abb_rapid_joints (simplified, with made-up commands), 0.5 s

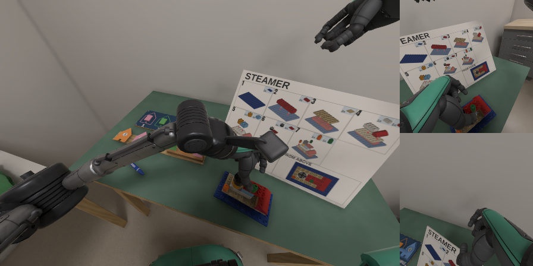R joints 120 85 -72 108 90 -78 61, 517 -349 348, 21 45 -87, 91 -42 0, 25, tips 16 19 106, 16 75 107, 6 43 74, -10 40 66, -22 39 60. L joints 68 14 -64 122 60 -74 51, 304 -174 132, -38 -30 -88, -62 79 0, 30, tips 15 -16 125, 15 -78 126, 7 -43 74, -10 -40 66, -21 -39 59. Torso joints 170. Base. Head -8 34. Camera 182 -13 432, 68 -11 -73, -13 -99 3
T_ROB_R: MoveAbsJ [120.2,84.6,-72.0,108.4,90.1,-78.5,60.6], v10, fine, tool0;
T_ROB_R: g_MoveTo 24.5;
T_ROB_R: Set_thumb [16.3,19.5,106.4];
T_ROB_R: Set_index [16.3,74.5,107.4];
T_ROB_R: Set_middle [6.3,43.5,74.1];
T_ROB_R: Set_ring [-9.8,40.0,65.9];
T_ROB_R: Set_little [-21.5,39.0,59.7];
T_ROB_L: MoveAbsJ [67.6,14.2,-64.1,122.2,59.8,-74.5,50.8], v10, fine, tool0;
T_ROB_L: g_MoveTo 30.0;
T_ROB_L: Set_thumb [14.8,-16.0,124.9];
T_ROB_L: Set_index [15.1,-78.4,125.9];
T_ROB_L: Set_middle [6.7,-43.4,74.1];
T_ROB_L: Set_ring [-9.8,-40.0,66.1];
T_ROB_L: Set_little [-21.2,-38.7,59.1];
Set_torso [170.3];
Set_base [0.0,0.0,0.0];
Set_head [-7.9,34.0];

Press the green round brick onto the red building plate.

T_ROB_R: g_MoveTo 24.8;
T_ROB_R: Set_thumb [16.4,19.8,106.1];
T_ROB_R: Set_index [16.5,74.9,107.3];
T_ROB_R: Set_middle [6.3,43.5,73.8];
T_ROB_R: Set_ring [-9.9,39.9,65.9];
T_ROB_R: Set_little [-20.9,38.9,59.0];
T_ROB_L: MoveAbsJ [74.5,14.9,-53.8,118.4,72.1,-80.7,46.8], v200, fine, tool0;
T_ROB_L: g_MoveTo 37.2;
T_ROB_L: Set_thumb [14.8,-10.8,124.8];
T_ROB_L: Set_index [14.9,-82.8,125.9];
T_ROB_L: Set_middle [6.6,-43.4,74.1];
T_ROB_L: Set_ring [-9.9,-40.2,65.4];
T_ROB_L: Set_little [-20.9,-38.7,59.1];
